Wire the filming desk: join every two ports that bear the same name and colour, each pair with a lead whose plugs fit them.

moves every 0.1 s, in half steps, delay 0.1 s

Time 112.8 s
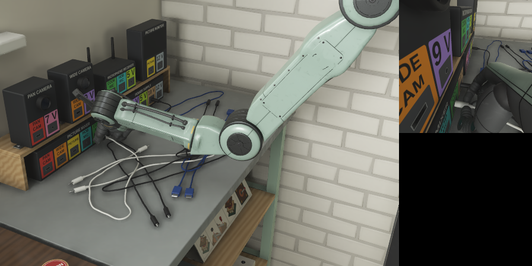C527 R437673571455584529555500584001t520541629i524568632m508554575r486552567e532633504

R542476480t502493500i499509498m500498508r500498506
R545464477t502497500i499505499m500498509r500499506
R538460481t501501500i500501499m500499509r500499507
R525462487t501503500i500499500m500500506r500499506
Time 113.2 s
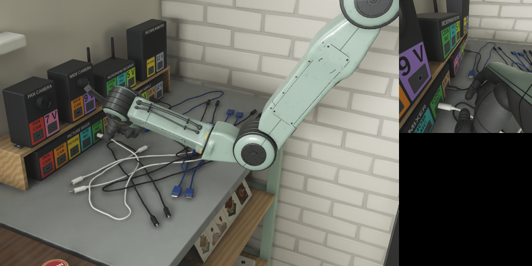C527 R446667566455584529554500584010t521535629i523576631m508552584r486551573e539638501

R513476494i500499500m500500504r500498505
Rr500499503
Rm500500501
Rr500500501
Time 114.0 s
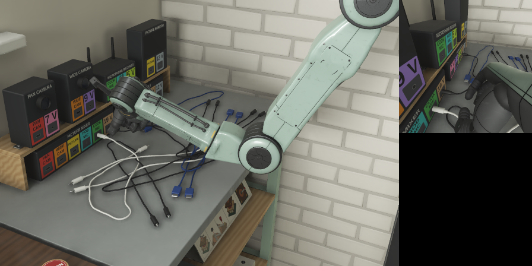C527 R450661564455586526551500586009t522536629i524577631m508552589r486549579e542639500

R520486497490452476500
R520490497491444472500
R520494497494440468500
R520498497497440467500
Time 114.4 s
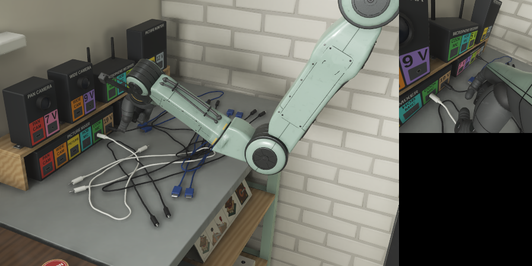C527 R455659563467594505515500599010t522536629i524577631m508552589r486549579e547641502

R518500498502438468500
R518502498506436468500
R518504498508438468500
R518508496513438468500
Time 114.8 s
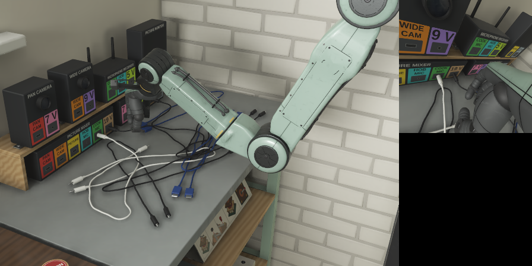C527 R460659562491600498468499595010t522536629i524577631m508552589r486549579e549641505

R518510496516438472500
R516512497517444475500
R512512498517454482500
R510516499511468488500
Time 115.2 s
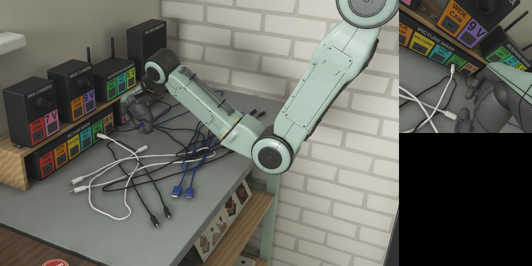C527 R464661562510599510431500572010t522536629i524577631m508552589r486549579e552642505

R508520499506482494500
R504512499504492499500
hold
R500500500
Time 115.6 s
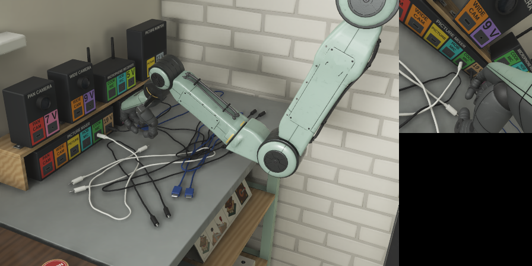C527 R466664562513598517422500563010t522536629i524577631m508552589r486549579e555644504

hold
R500502500
R501510502
R503522503
R506534506500498500500
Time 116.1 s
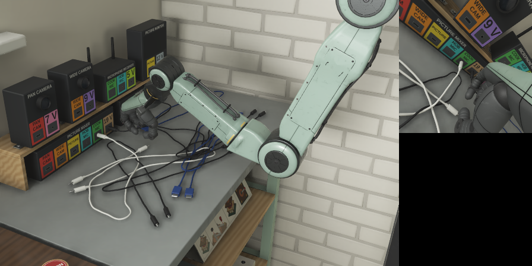C527 R466666562513598516422500563010t522536629i524577631m508552589r486549579e556644504

R506542506
R504544505
R503540501
R500528500500500500500
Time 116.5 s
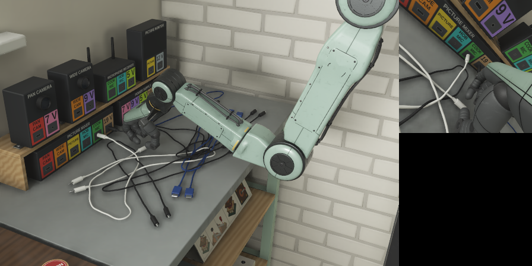C527 R467675563513598516422500562010t522536629i524577631m508552589r486549579e559645503

R500518500
R500510500
hold
hold
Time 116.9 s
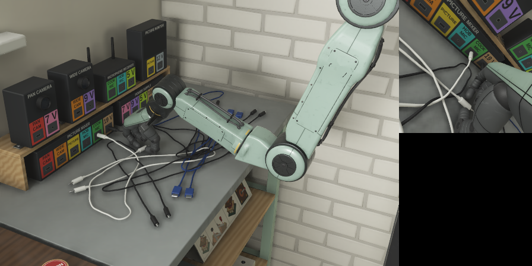C527 R467678564512598517422499562009t522536629i524577630m508552589r486549579e560645502

Rt500503500i500498501
Rt500505500i500496501
R502506499
Ri500496501
Ri500496501
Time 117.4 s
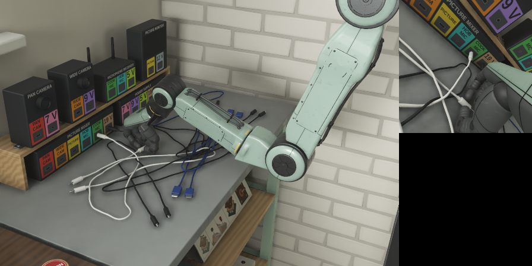C527 R467678564512598517422499562003t522540629i524573630m508552589r486549579e560645502

Ri500496501
Rt500502500i500496501
Rt500503500i500496501
Rt500499500i500501501
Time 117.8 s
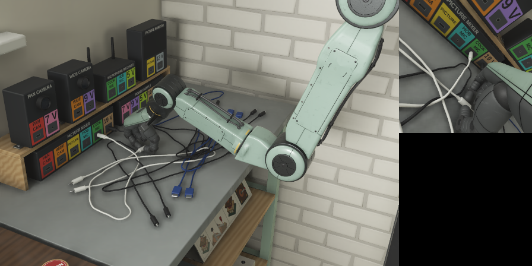C527 R467678564512598517422499562000t522541629i524569630m508552589r486549579e560645502

Rt500501499i500499500m500500499r500500499
Rt501503498i501498499m500500496r500500496
hold
R501502497t501504498i501497499m500500496r500500496
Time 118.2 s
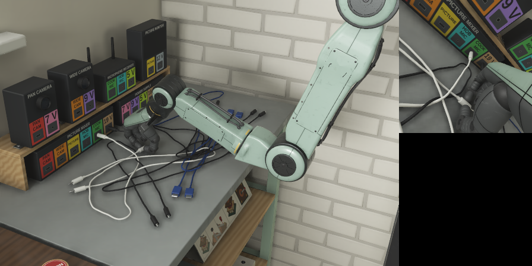C527 R467678564512598517422499562000t522542628i525568629m508552587r486549577e560645502

R501496497t500504499i500497499m500500496r500500497
R501488497m500500496r500500497
R500478500m500500496r500501497
R500478500500494500500t500502499i500497499m500500496r500501497
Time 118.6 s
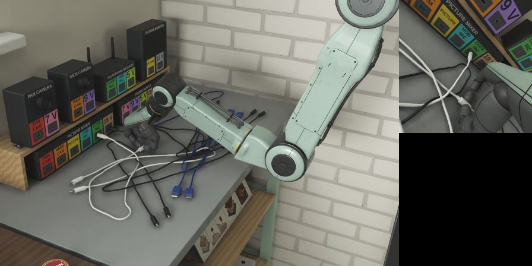C527 R467676563513598516422500562000t522543628i525568630m508552582r486549573e560645502

R499484503500484500500t500501500i500498500m500501497
R499492504500472500500m500501500
R500494506500460500500m500500502r500500501
R503494508500454500500
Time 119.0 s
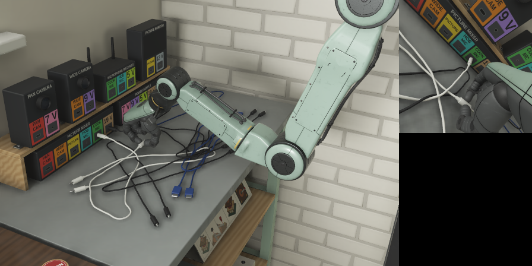C527 R467673564510598519413500549000t522542629i524568631m508553579r486550571e560645503

R503494508500454500500t501502499i501497498
R501496508498454501500t501503499
R501496510498452501500m500501499r500501499
R502498512500452500500t500504498i500497498m500501498r500501498
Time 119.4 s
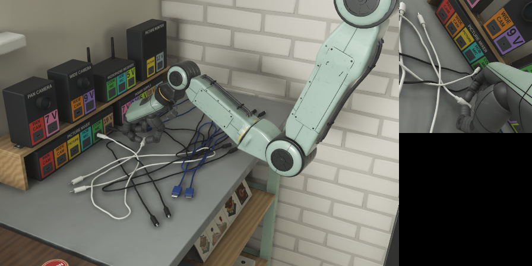C527 R467672566503598521401500515000t523542629i525568630m508552581r486550572e561645506

R501498510500454500500i500496498m500501497r500501497
R501498510500454500500t500504498m500501497r500501497
R502498512500452500500
R504500511497452499500m500500498
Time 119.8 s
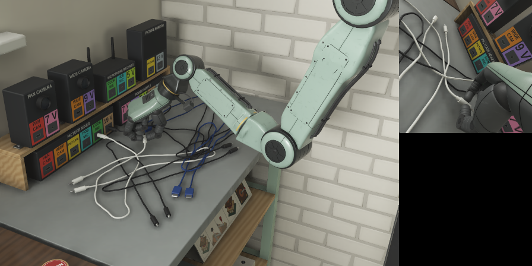C527 R467672568495598521402500478000t523543628i525568630m508554577r486551568e559643513

R502500512497454499500
R502500512500454500500
R502502512500454500500
R501502510500454500500
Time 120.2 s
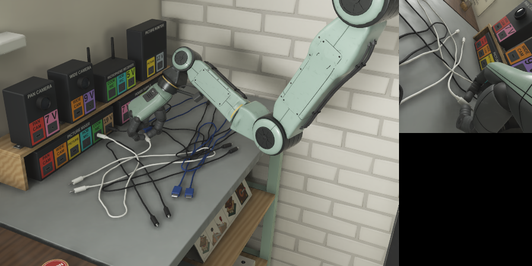C527 R467672570488598518416500445000t523543628i525568630m508554576r486552568e554639521

R504502511499452498500
R504502511499452498500
R502502512500454500500
R502504512500454500500
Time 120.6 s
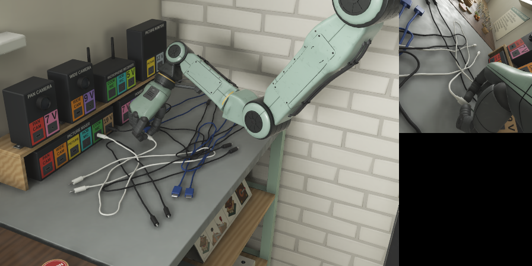C527 R467673573483598513442500419000t523543628i525568630m508554576r486552568e548633530

R502506512499454498500
R504506511499456498500
R503508509500462500500
R503510508500472500500t500503499
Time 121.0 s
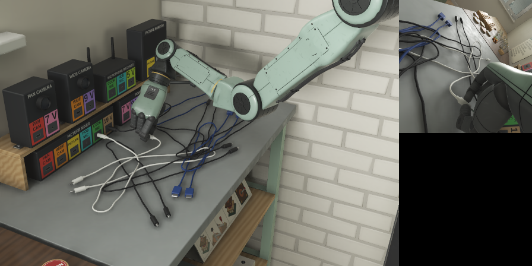C527 R468674575480598506472500404000t523543628i525568630m508554576r486552568e541625539

R503516508499486498500t500502500m500500501
R503518508t500501500i501498499m500500502r500499502
R501510504502498499500m500499504r500499503
Rm500499504r500499504
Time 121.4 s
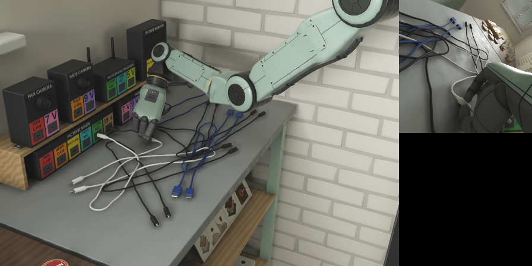C527 R468677577480598503482500402000t523542629i525568630m508554577r486551569e538620542

R500498500500500500500i500498499r500499503
hold
hold
Ri500499499m500500501
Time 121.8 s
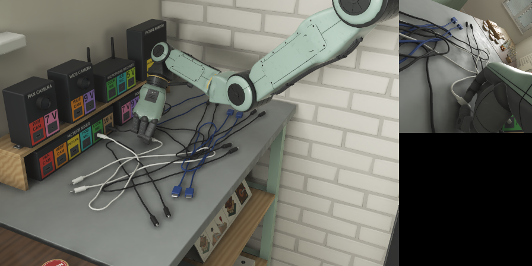C527 R468677577480598504482500402000t523542629i525568630m508553581r486550572e538620542

Rt500501500i501500500m500500499
Rt500499500m500500499
Ri500501500
Rt500498500
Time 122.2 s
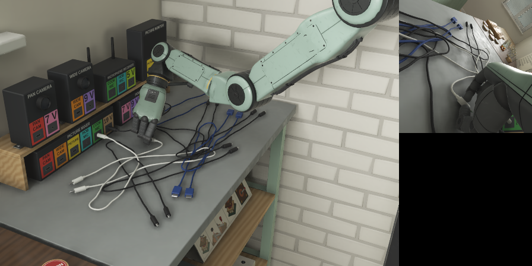C527 R468677577480598504482500402000t523542629i525569630m508553580r486550572e538620542

Rt500498500i499502500m500500501
Rt500495500i500505500
Rt500494500i499507500m500500505r500499503
Ri499506500m500500506r500499505
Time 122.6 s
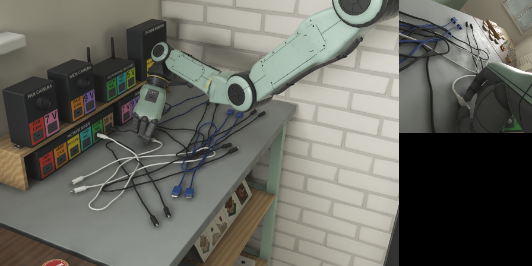C527 R468677577480598504482500402005t523538629i525572630m508553581r486550572e538620542

Rm500500507r500499506
Rt500500499
Rm500500503
R500496500r500500501
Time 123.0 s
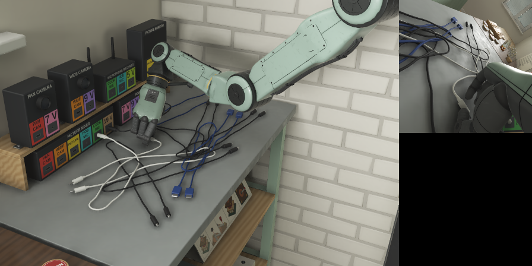C527 R468677577480598504482500402011t523535629i524577630m508552588r486548579e538620542

R500488500
R500480500
R500474500
R499474498500510500500
